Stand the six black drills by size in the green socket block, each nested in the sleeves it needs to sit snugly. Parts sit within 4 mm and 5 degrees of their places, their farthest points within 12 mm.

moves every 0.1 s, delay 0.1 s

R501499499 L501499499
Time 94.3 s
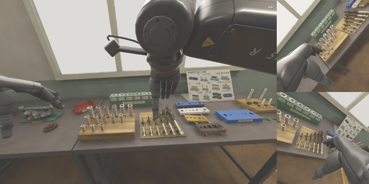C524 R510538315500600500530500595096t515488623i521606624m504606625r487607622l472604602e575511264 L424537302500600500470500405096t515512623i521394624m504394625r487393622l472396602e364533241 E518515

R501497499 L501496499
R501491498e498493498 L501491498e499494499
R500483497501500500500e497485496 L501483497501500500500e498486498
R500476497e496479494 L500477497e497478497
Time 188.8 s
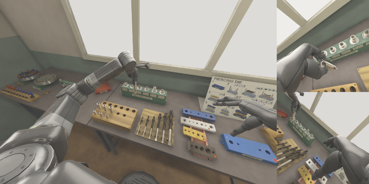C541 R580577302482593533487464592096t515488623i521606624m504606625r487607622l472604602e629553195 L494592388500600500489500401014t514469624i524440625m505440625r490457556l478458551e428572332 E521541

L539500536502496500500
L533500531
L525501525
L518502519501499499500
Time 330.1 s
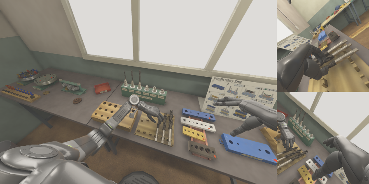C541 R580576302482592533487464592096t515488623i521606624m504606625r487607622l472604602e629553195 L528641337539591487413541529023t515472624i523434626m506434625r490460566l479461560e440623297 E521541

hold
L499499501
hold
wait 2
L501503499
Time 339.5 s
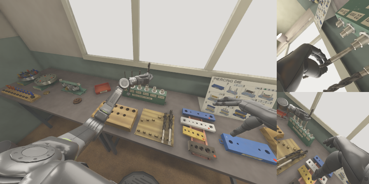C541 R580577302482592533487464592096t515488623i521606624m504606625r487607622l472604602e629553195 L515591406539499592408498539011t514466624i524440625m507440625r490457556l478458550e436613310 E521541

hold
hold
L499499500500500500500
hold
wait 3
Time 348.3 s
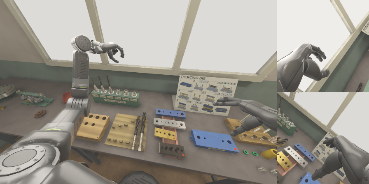C541 R580577302482593533487464592096t515488623i521606624m504606625r487607622l472604602e630553195 L463556399535586536440551438032t515477625i524430625m507430625r490460566l478461560e421589324 E521541

L480499494500499500500 B507491493
L482499495 B506492494
L484499495500499501500 B505493495
L485499495 B504494495
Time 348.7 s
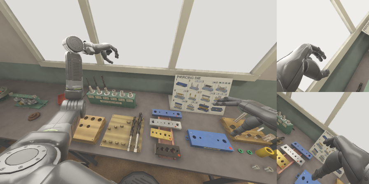C541 R580577302482593533487464592096t515488623i521606624m504606625r487607622l472604602e629553195 L455556397535586537441550437032t515477625i524430625m507430625r490460566l478461560e416589322 E521541

L488499495500499500500 B504495496
L491499496 B503497497
L493499498500499500500 B502497498
L495499499 B502498498
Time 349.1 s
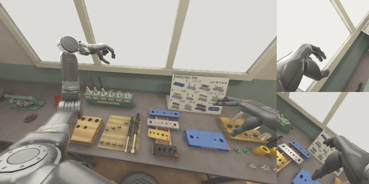C541 R580577302482593533487464592096t515488623i521606624m504606625r487607622l472604602e629553195 L451556395534586537441550436032t515477625i524430625m507430625r490460566l478461560e414589321 E521541

L497499498
hold
hold
hold
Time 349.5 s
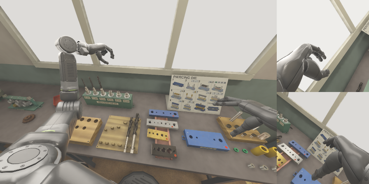C541 R580577302482593533487464592096t515488623i521606624m504606625r487607622l472604602e629553195 L450556395533587537442550436032t515477625i524430625m507430625r490460566l478461560e413589320 E521541

hold
hold
R496500503500499500500 L501504501499499501500
R490500506501498501500 L502509503497497502500
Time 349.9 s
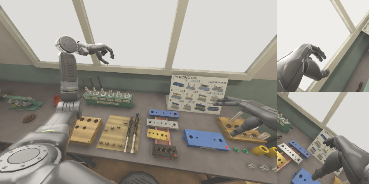C541 R580577302482593533486464592096t515488623i521606624m504606625r487607622l472604602e630553196 L450556395533587537442550436032t515477625i524430625m507430625r490460566l478461560e413589320 E521541

R482501512501497501500 L503517506493493503500
R476501516501496502500 L504522508490490504500t500499500
R473502518502494502500 L505526509487488505500
R472502518502493503500 L505526510486487506500
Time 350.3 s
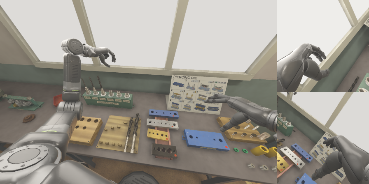C541 R571577308477591534482462591096t515488623i521606624m504606625r487607622l472604602e631553206 L451565398524593529448538423032t515477625i524430625m507430625r490460566l478461560e414590321 E521541

R473502518502493503500 L505524509486487507500
R473501518503493503500 L505523508486486507500i500501501m500501501
R472502517503493503500 L505522508486486507500
R472502517503493502500 L505523508486486506500t500499500i500501500m500501500
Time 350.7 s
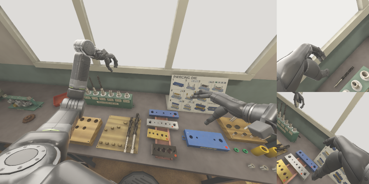C541 R560578316471589534475459587096t515488623i521606624m504606625r487607622l472604602e631555219 L453575401511598513461516409031t515476625i524430626m507430626r490460566l478461560e418587323 E521541

R472502518502493502500e497502532 L505524508487487506500
R474502517502494502500 L504525509487487507500
R479500513502496502500 L504528509486487507500
R485500508501498501500 L504531509487487506500
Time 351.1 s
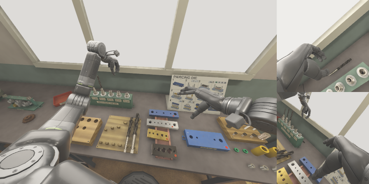C541 R549579322465588533469456584096t515488623i521606624m504606625r487607622l472604602e629557231 L454586404501600495478495402030t515475625i524431625m507431625r490460566l478461560e424584327 E521541

R492499503 L504538508491491504500
L503543508496495503500
L502547507
L502547507
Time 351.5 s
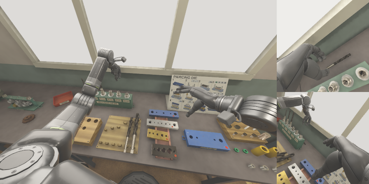C541 R547579324465588533468455584096t515488623i521606624m504606625r487607622l472604602e629557233 L455603408498599486487486402030t515475625i524431625m507431625r490460566l478461560e427587326 E521541

L501547506
L501547506
L501545507
L501541508
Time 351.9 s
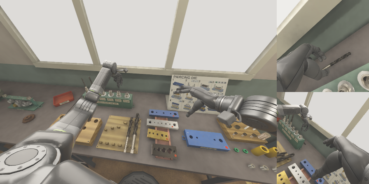C541 R547579324465588533468455584096t515488623i521606624m504606625r487607622l472604602e629557233 L456622411498599486487486402030t515475625i524431625m507431625r490460566l478461560e429594323 E521541

L502537510
L502535512
L501532510
L501528506
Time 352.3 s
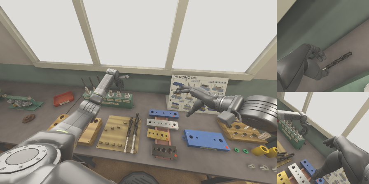C541 R547579324465588533468455584096t515488623i521606624m504606625r487607622l472604602e629557233 L456637415498599486487486402030t515475625i524431625m507431625r490460566l478461560e433595323 E521541

L500523503
L500516500
L500508499
L500503499
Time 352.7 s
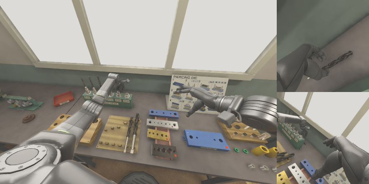C541 R547579324465588533468455584096t515488623i521606624m504606625r487607622l472604602e629557233 L456645416498599486487486402030t515475625i524431625m507431625r490460566l478461560e435596323 E521541

hold
hold
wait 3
L501498498
hold
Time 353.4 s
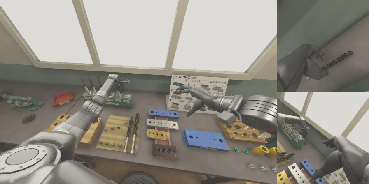C541 R547579324465588533468455584096t515488623i521606624m504606625r487607622l472604602e629557233 L457645416498599487487486402030t515475625i524431625m507431625r490460566l478461560e435596323 E521541

hold
hold
L500503499
L499507499501500499500
L499513498502500499500
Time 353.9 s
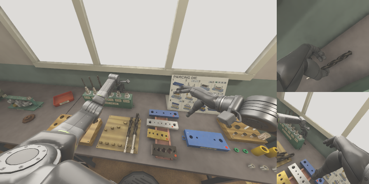C541 R547579324465588533468455584096t515488623i521606624m504606625r487607622l472604602e629557233 L457646416498599487487487402030t515475625i524431625m507431625r490460566l478461560e435596323 E521541

L498515498503500499500
L499515498503500500500
L499511499t500497500i500502500m500503500
L499506498t500495500i500504500m500505500
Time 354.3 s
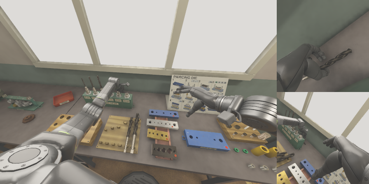C541 R547579324465588533468455584096t515488623i521606624m504606625r487607622l472604602e629557233 L456652416499599490487490401029t515475625i524431625m507431625r490460566l478461560e435599321 E521541

L500502499t500495500
Lt500495500i500504500m500505500
Lt500495500i500504500m500505500
Lt500495500i500504500m500505500
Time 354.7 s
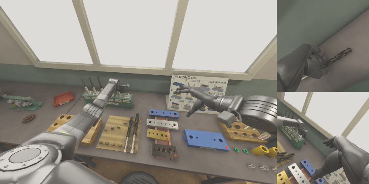C541 R547579324465588533468455584096t515488623i521606624m504606625r487607622l472604602e629557233 L456653416499600490487490401019t515470625i524435625m507437625r490460566l478461560e435599321 E521541

Lt500501500i500504500m500505500
Li500504501m500501500
Li500504500
Li500505500
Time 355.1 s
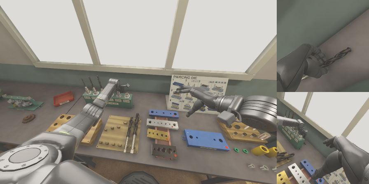C541 R547579324465588533468455584096t515488623i521606624m504606625r487607622l472604602e629557233 L456653416499600491487490401015t515470625i524440626m507440626r490460566l478461560e435599321 E521541

L499501498t500497499i500502499m500502499
Lt501488497i499505498m499505498r500500499l500500499
Lt501479493i498508496m499509496r500500497l501500497
Lt502475491i498511496m499511495
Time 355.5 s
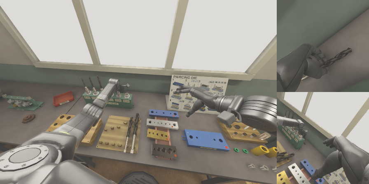C541 R547579324465588533468455584096t515488623i521606624m504606625r487607622l472604602e629557233 L456653416499600490487490401012t515469624i524441625m506441625r490460565l478461559e435599321 E521541

Lt502477492r500500497l501499497
Li498512496r500500497l501499497
hold
L500499499r500500497l500500498
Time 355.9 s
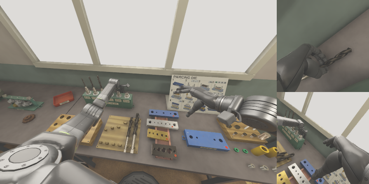C541 R547579324465588533468455584096t515488623i521606624m504606625r487607622l472604602e629557233 L456653416499600490487490401011t515468624i524442625m506442625r490460561l479460555e435599321 E521541

L500494499r500500497l500500498
L500486499
L500473499r500499498l500499498
L500462498
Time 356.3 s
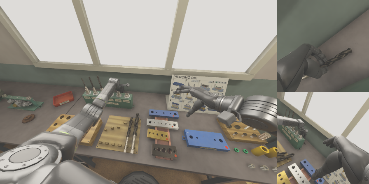C541 R547579323465588533468456584096t515488623i521606624m504606625r487607622l472604602e629557233 L456649416499599490487490401011t515468624i524442625m506442625r490460558l479460553e434599321 E521541

L502454493502500500500
L505451487503500499500r499499499l500499499
L508448482504500499500
L511445480505500499500
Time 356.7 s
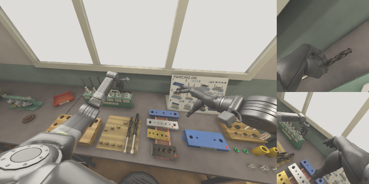C541 R547579323465588533468455584096t515488623i521606624m504606625r487607622l472604602e629557233 L458631412499600494487494401011t515468624i524442625m506442625r490458557l478459551e429600319 E521541

L515443482506500499500r500499499
L517443483507500499500
L518445479506500499500
L516451471505500499500
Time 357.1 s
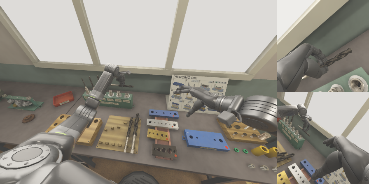C541 R547579324465588533468456584096t515488623i521606624m504606625r487607622l472604602e629557233 L464610405501600503487503401011t515468624i524442625m506442625r490458556l478458551e427599319 E521541

L508465458506500499500
L501479447507500499500
L494491441508500499500
L491497440509500499500e469522465
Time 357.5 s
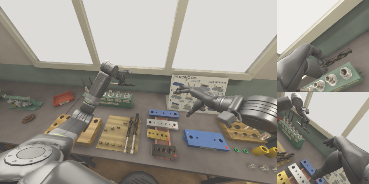C541 R547579323465588533468455584096t515488623i521606624m504606625r487607622l472604602e629557233 L466600386502599513488513402011t515468624i524442625m506442625r490458556l478458551e420605312 E521541

L486501441508500499500
L481504443507500499500
L471508450503495499500
L462510458499490499500
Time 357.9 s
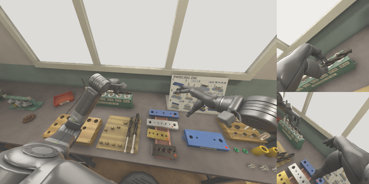C541 R547579324465588533468455584096t515488623i521606624m504606625r487607622l472604602e629557233 L458602365503597523490523403011t515468624i524442625m506442625r490458556l478458551e407613295 E521541

L457512467495485499500
L455513473494482499500
L456513478493481499500
L458513480493480499500
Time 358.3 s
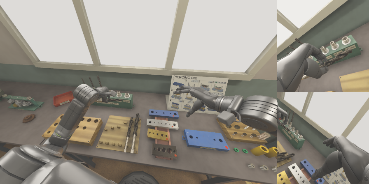C541 R547579324465588533468455584096t515488623i521606624m504606625r487607622l472604602e629557234 L441607354501599517512517402011t515468624i524442625m506442625r490458556l478458551e400615282 E521541

L460512480493480499500
L460512480494480499500
L459513480494480499500
L457514480493480499500
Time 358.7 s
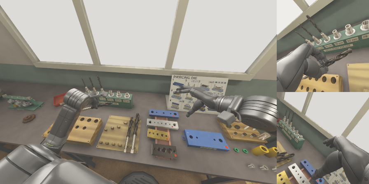C541 R547579324465588533468455584096t515488623i521606624m504606625r487607622l472604602e629557234 L425613345500600509538508408011t515468624i524442625m506442625r490458556l478458551e398618272 E521541

L456516479493481499500
L456518478494483499500
L461518480496487499500
L467517483498492500500
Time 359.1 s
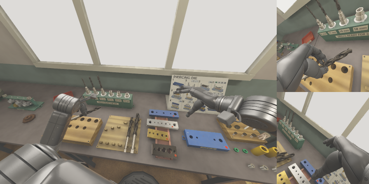C541 R547579324465588533468455584096t515488623i521606624m504606625r487607622l472604602e629557234 L408620337501600501559500419011t515468624i524442625m506442625r490458556l478458551e398620259 E521541

L473517486
L477519487
L482523490e503500468
L487526493
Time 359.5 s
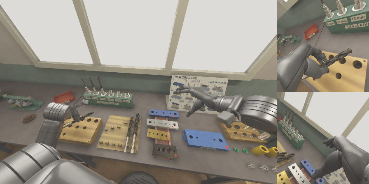C541 R547579324465588533468455584096t515488623i521606624m504606625r487607622l472604602e629557234 L398629332501600500561500421011t515468624i524442625m506442625r490458556l478458551e399620246 E521541

L494523496
L498517498
L501508500
hold
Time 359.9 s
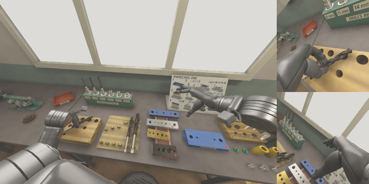C541 R547579324465588533468455584096t515488623i521606624m504606625r487607622l472604602e629557234 L396637331500600500561500421011t515468624i524442625m506442625r490458556l478458551e402621240 E521541

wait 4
L501498501
hold
L502498501
hold
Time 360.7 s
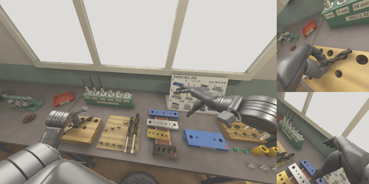C541 R547579324465588533468455584096t515488623i521606624m504606625r487607622l472604602e629557234 L396637331500600500561500421011t515468624i524442625m506442625r490458556l478458551e402621240 E521541

L501498501
hold
L501500500
L501502500
L501504500499500501500
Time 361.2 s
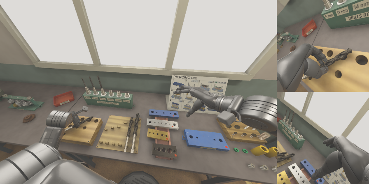C541 R547579324465588533468455584096t515488623i521606624m504606625r487607622l472604602e629557234 L397637331500600501561500421011t515468624i524442625m506442625r490458556l478458551e402621240 E521541

L501505500
L502504500
hold
hold
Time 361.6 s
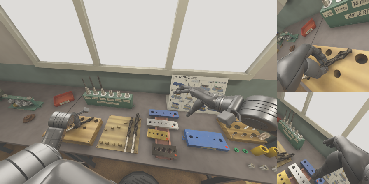C541 R547579324465588533468455584096t515488623i521606624m504606625r487607622l472604602e629557234 L397639331499600500561500421011t515468624i524442625m506442625r490458556l478458551e402622240 E521541

Lt504477492
hold
L500500500t503483494i498508497m500508496
Lt501494499i499503499m500503499
Lt500501500i500499500m500499500
Li500499500
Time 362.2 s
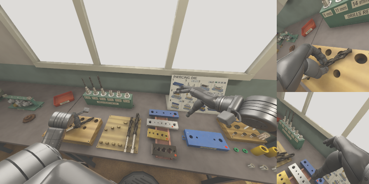C541 R547579324465588533468455584096t515488623i521606624m504606625r487607622l472604602e629557234 L397639331499600500561500421013t515470625i524442625m506441625r490458556l478458551e402622240 E521541

Lt500501500i500498500m500498500
Lt500502500i500498500m500498500
Lt500505500i500493500m500493500r500501501l500501501
Lt500506500i500492500m500492500r500503503l500502504
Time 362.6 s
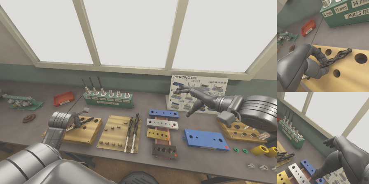C541 R547579324465588533468455584096t515488623i521606624m504606625r487607622l472604602e629557234 L397639331499600500561500421019t515472625i524438625m506438625r490458556l478459551e402622240 E521541

Lt500504500r500502506l500501503
Lt500501500l501501505
Lr500500503l501501504
Lr500500502l501501504
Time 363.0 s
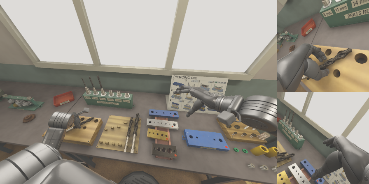C541 R547579324465588533468455584096t515488623i521606624m504606625r487607622l472604602e629557234 L397639331499600500561500421029t515476625i524432625m506431625r490460562l479461557e402622240 E521541

Lr500500502l500500502
Lr500500502l500500502
Lr500500502
Lr500500502
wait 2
L501493500
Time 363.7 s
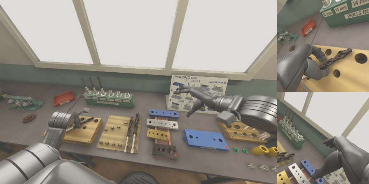C541 R547579324465588533468455584096t515488623i521606624m504606625r487607622l472604602e629557234 L397639331499600500561500421029t515475625i524432625m506431625r490460566l479461560e402622240 E521541

L501486500
L501482501500502500500
L501483501500505500500
L500488501500510500500
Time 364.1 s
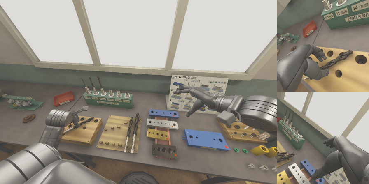C541 R547579324465588533468455584096t515488623i521606624m504606625r487607622l472604602e629557234 L397634331499600500559500419029t515475625i524432625m506431625r490460566l479461560e400621242 E521541

L500494500500515500500
L500498500500518500500
L500499500500519500500
L500499500500520500500
